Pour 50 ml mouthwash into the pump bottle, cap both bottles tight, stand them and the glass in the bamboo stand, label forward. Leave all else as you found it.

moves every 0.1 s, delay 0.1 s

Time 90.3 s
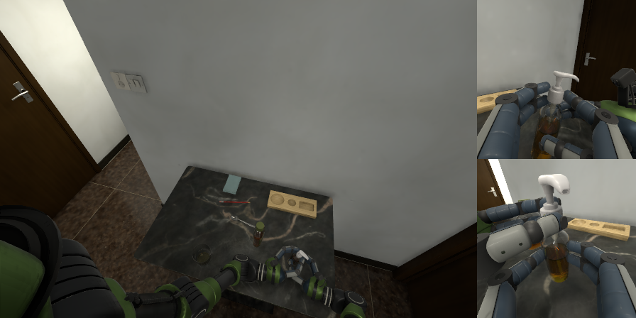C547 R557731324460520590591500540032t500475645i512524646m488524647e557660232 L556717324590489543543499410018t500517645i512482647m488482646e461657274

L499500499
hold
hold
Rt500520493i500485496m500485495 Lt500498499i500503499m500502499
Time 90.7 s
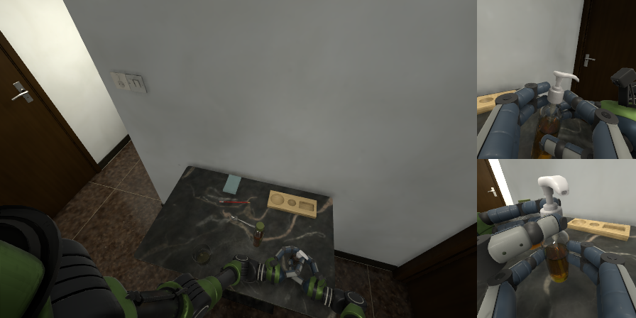C547 R557731324460520590591500540032t500475645i512524646m488524647e557660232 L556717324590488543543499410018t500517645i512482647m488482646e462657276

Rt500530486i500477492m500476491 Lt500499500i500501500m500501500
Rt500533484i500474491m500474490 Lt500501500i500499500m500499500
Rm500473490 Lt500502500i500498500m500498500
Lt500504500i500497500m500497500
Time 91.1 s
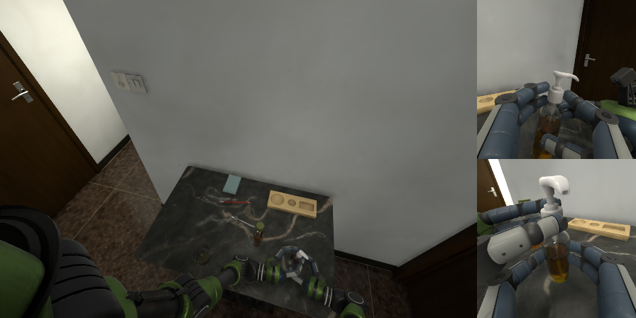C547 R557731324460521589591500540031t500476644i512525646m488524646e557660232 L556717324590488543543499410020t500518646i512481647m488481647e462657275

Lt500505500i500496500m500496500
Lt500512500i500489500m500488500
Lt500515500i500486500m500483500
Lm500489500
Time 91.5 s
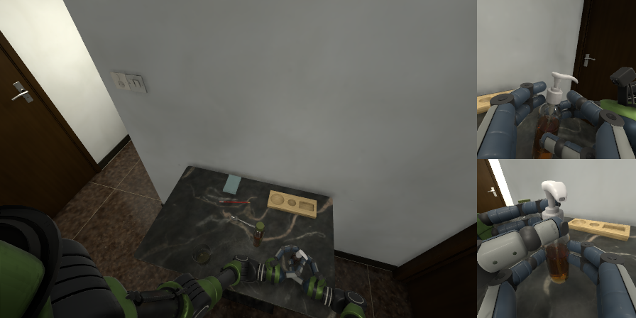C547 R557731324460521589591500540031t500477644i512525646m488524646e557660232 L556717324590489543543499410037t500527646i512474647m488473647e462657275

hold
hold
hold
L500499499499500501500
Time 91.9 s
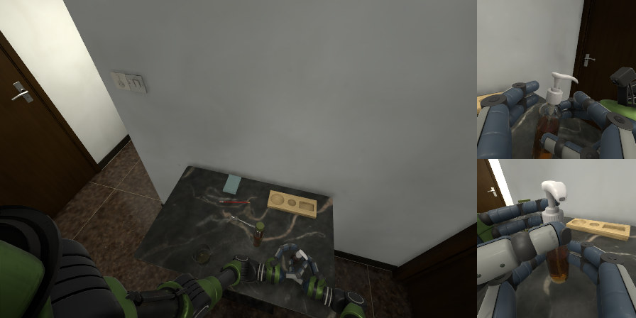C547 R557731324460521589591500540031t500477644i512525646m488524646e557660232 L556717324590489543543499410054t500536646i512465647m488465647e462657275

L500498499497500507500
L500497499493500514500
L499494499490500523500
L499491499487499529500
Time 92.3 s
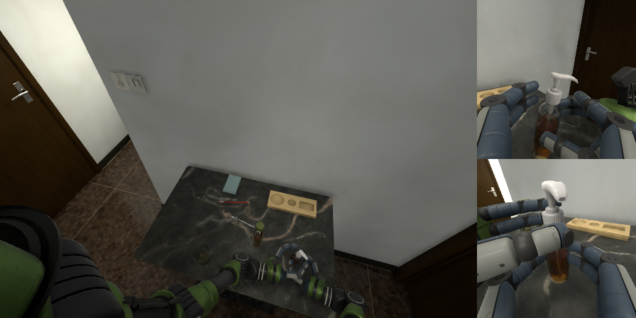C547 R557731324460521589591500540031t500477644i512525646m488524646e557660232 L557717323591500542542498409054t500536646i512465647m488465647e458658270

L499490500485499533500
R500500499 L501491501483498536500
R500502499499500500500 L502492503482498539500
R500504499498500499500 L503495503480498543500
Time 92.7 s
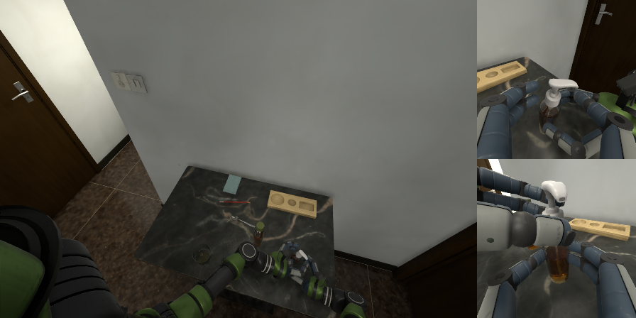C547 R557731324460521589591500540031t500477644i512525646m488524646e557660233 L557716324582543539543500410054t500536646i512465647m488465647e449660260

R500505499 L502498504478498548500
R500506498498500499500 L502500503476495550500
R500508498498500499500 L502502503475490550500
R500509498497500499500 L502503502474480545500
